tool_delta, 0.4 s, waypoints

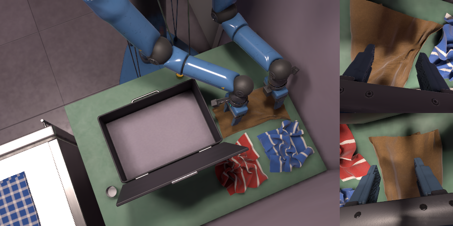R 253 1267 280, -1 96 -27, -37 24 89, 58. L 427 1266 355, 17 97 -19, 38 -25 -89, 70. Base. Camera 1339, 0 97 22, 100 0 0

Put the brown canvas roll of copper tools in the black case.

R491533485488497499536 L495463485511497502524
